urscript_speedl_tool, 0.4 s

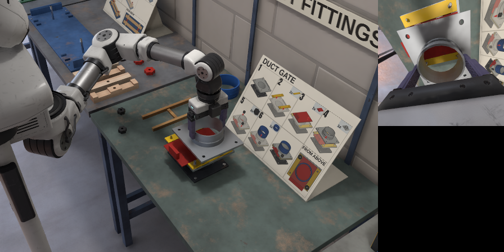R 62 863 1003, 1 100 0, 85 -1 52, 101. Base. Camera 1030, 0 65 76, 100 -1 0

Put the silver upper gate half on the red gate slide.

speedl(in_tool([0.069, -0.013, 0.065, 0.01, 0.01, -0.04]), a=5)
rq_move(42)
set_base([0.000, 0.000, 0.000])
